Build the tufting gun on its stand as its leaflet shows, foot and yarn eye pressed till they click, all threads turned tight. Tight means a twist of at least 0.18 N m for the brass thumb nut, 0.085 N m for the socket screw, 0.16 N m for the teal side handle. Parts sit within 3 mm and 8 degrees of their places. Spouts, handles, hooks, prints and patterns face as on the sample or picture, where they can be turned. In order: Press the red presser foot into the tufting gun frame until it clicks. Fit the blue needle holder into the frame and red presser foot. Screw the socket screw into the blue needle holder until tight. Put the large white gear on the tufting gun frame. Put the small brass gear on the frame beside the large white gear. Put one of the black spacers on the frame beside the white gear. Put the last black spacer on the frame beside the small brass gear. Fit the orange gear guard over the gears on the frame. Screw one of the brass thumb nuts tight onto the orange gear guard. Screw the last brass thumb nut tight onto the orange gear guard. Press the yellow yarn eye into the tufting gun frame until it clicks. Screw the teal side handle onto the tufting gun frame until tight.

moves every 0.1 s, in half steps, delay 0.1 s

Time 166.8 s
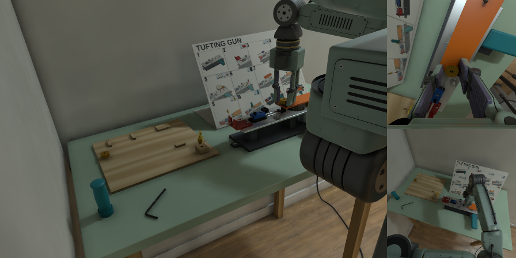C527 R563583455500600500582500443033e624539391

R500502500500388500500e500494498
R500500500502390500500
R500500500500410500500e503518504
R500500500500432500467
R500500500500460500500
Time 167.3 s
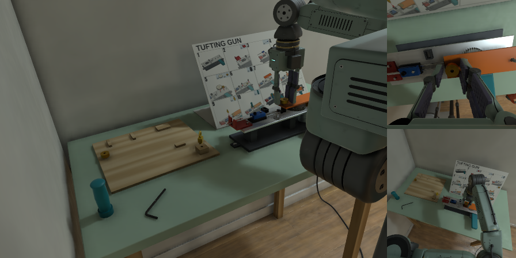C527 R562583455500600500593500536033e625541392

R500500500500480500500
R500500500
R500500500500498500500
hold
hold
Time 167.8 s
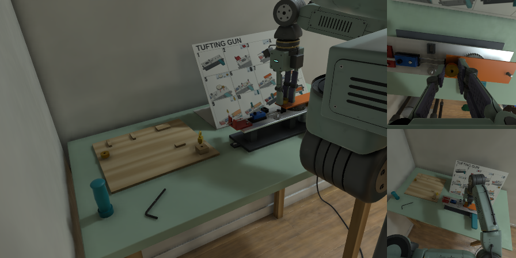C527 R563583455500600500585500553024e625543392

R500500500500524500500e499488496
R500500500500552500500
R500500500500580500500e499474492
R500500500500600500500
R500500500500610500500e497472492
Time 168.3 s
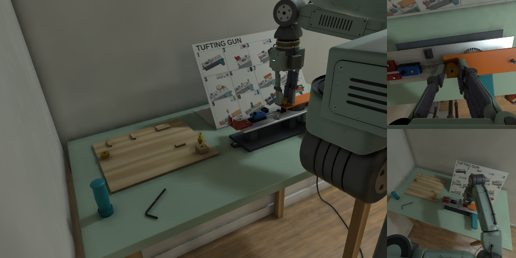C527 R563583455500600500597500523024e625540391

R500500500500614500500e496468491
R500500500500614500500e494462489
R500500500500614500500
R500500500500614500500e492466491
R500500500500614500500e495480495
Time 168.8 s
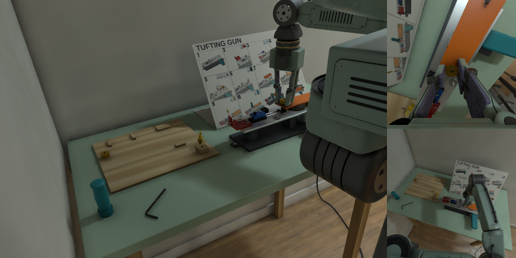C527 R563584455500600500571500429024e624532389

R500500500500612500500e498496500
R500500500498614500500
R500500500500616500500e500504502
R500500500500616500500
R500500500500614500500e502508502
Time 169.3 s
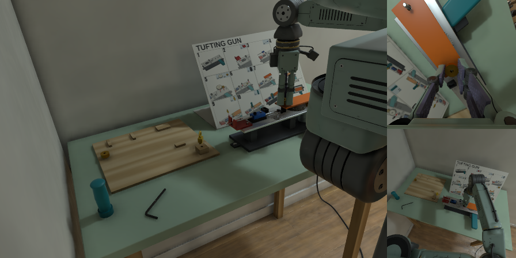C527 R563584455500600500476500403024e623529388

R500500500500612500500
R500500498500614500500
R500500498500612500500e502502500
R500500498500614500500
R498500500500612500500e502508502
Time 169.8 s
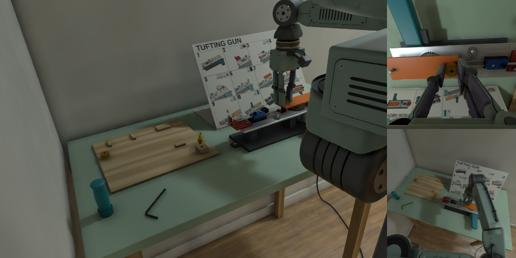C527 R563584455500600500404500471024e623529388

R498500500500614500500
R498500500500612500500e502504500
R498500500500616500500e502504500
R498500500500614500500
R498500500500614500500e502504500
